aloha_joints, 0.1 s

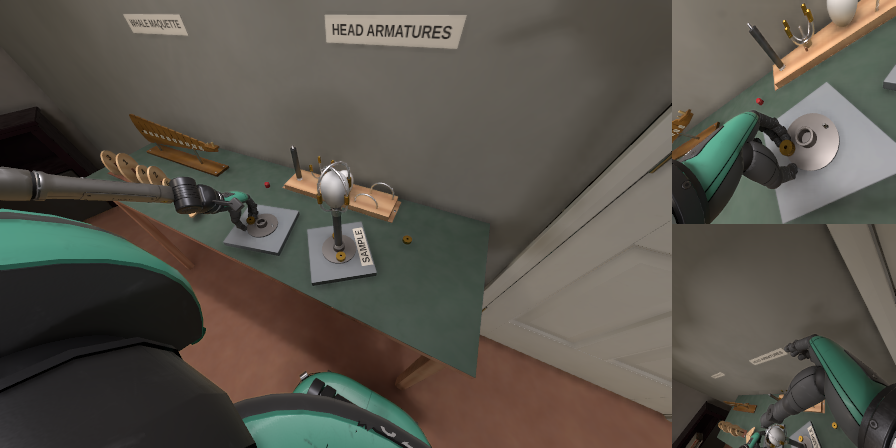R joints 67 37 -4 108 84 -79 81, 488 -142 596, 2 98 -20, 100 -3 -4, 96, tips 15 -12 123, 21 106 124, 4 106 125, -13 107 122, -28 104 102. L joints 23 102 -57 107 -134 18 -120, 402 509 41, 0 0 -100, -98 -21 0, 34, tips 15 -23 124, 24 -73 126, 6 -71 125, -10 -40 66, -22 -39 59. Torso joints 252. Base. Head 27 43. Camera 124 38 542, 57 33 -75, 45 -89 -5
[0.408, 1.789, -0.996, 1.876, -2.331, 0.321, -2.093, 0.36, 0.015, -0.023, 0.124, 0.024, -0.073, 0.126, 0.006, -0.071, 0.125, -0.010, -0.040, 0.066, -0.022, -0.039, 0.059, 1.175, 0.642, -0.063, 1.891, 1.460, -1.385, 1.411, 1.00, 0.015, -0.012, 0.123, 0.021, 0.106, 0.124, 0.004, 0.106, 0.125, -0.013, 0.107, 0.122, -0.028, 0.104, 0.102, 0.252, 0.000, 0.000, 0.000, 0.466, 0.751]

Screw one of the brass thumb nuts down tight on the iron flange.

[0.472, 1.739, -1.010, 1.891, -2.430, 0.481, -1.904, 0.34, 0.015, -0.023, 0.124, 0.024, -0.069, 0.125, 0.006, -0.070, 0.125, -0.010, -0.040, 0.066, -0.021, -0.039, 0.059, 1.176, 0.641, -0.065, 1.890, 1.459, -1.385, 1.411, 1.00, 0.015, -0.012, 0.123, 0.021, 0.106, 0.124, 0.004, 0.106, 0.125, -0.013, 0.107, 0.122, -0.028, 0.104, 0.102, 0.252, 0.000, 0.000, 0.000, 0.464, 0.748]
